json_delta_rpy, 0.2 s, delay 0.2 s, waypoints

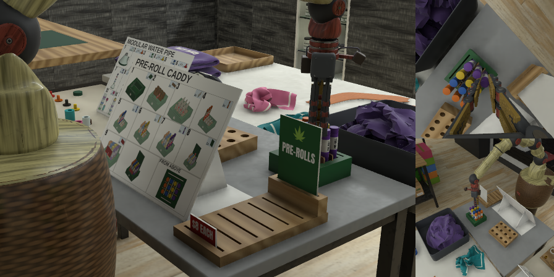R 724 68 144, -1 0 -100, -53 -85 0, 20. Base. Camera -61 -1024 598, 39 85 -35, 91 -42 0

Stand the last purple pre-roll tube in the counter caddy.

{"arm": {"position": {"x": -0.1, "y": 0.0, "z": -9.2}, "rotation": {"roll": -0.3, "pitch": -0.5, "yaw": 0.0}, "grip": 0.10}, "base": {"forward": 0.3, "left": 0.7, "turn_left": 0.0}}
